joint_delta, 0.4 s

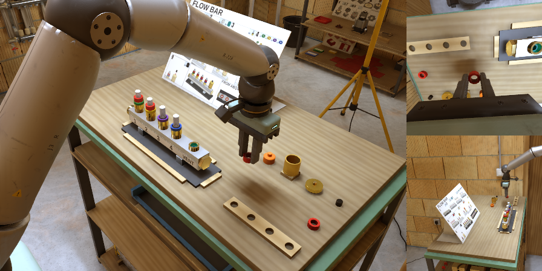R joints -1 33 -2 88 1 58 -3, 608 -11 131, 0 0 -100, -2 100 0, 25. Torso joints 543. Base. Camera 83 -424 668, 54 59 -59, 74 -67 2

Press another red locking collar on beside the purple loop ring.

R398459514502491541618475 B500500500
